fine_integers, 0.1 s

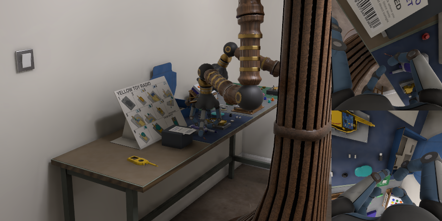R 535 -270 147, 43 15 -89, 80 -53 29, 15, tips 0 0 179, 35 0 132, 0 34 132, -34 0 132. L 355 71 64, 0 0 -100, 94 35 0, 15, tips 0 17 163, 145 0 159, 0 -17 163, -146 0 158. Base. Camera -669 1949 783, 53 -80 -28, -83 -56 -1
53492,-27046,14665,25809,14763,7024,1497,0,-36,17884,3458,33,13201,-1,3421,13205,-3423,20,13211,35498,7093,6360,17929,25782,-7,1481,0,1744,16275,14485,35,15868,-16,-1698,16265,-14605,-17,15751,0,0,0

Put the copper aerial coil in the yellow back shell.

53504,-27041,14657,25816,14770,7021,1469,0,12,17796,3469,35,13193,3,3430,13196,-3434,23,13203,35583,7054,5614,17931,25787,-23,1508,0,1737,16280,14651,35,15771,-16,-1774,16292,-14653,-18,15754,16,-11,-2
